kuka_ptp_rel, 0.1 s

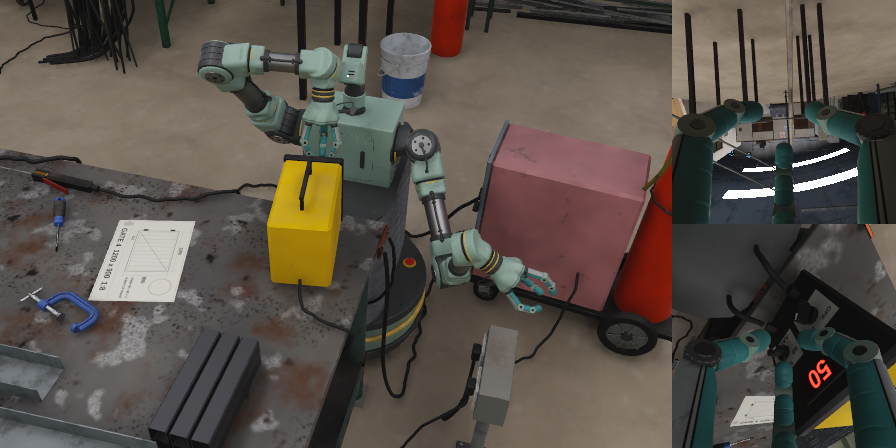R joints 146 20 -81 119 -83 106 -121, 269 -23 925, 30 6 -95, 94 16 31, 30, tips 0 -23 147, 20 11 146, -20 11 147. L joints 43 22 14 107 8 -147 24, 430 605 730, -3 86 -51, -90 -25 -37, 44, tips 0 30 147, 26 -15 146, -26 -15 147. Torso joints 20. Camera 1711 428 2003, -72 -20 -66, -28 96 1

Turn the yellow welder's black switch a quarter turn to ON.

R: PTP_REL {A1 0.27, A2 0.04, A3 -0.18, A4 -0.23, A5 0.20, A6 0.00, A7 -0.30}
R: GRIP(29.4)
L: PTP_REL {A1 0.22, A2 -0.15, A3 0.15, A4 0.06, A5 -0.42, A6 0.21, A7 -0.54}
SET_torso({t1 6.9})
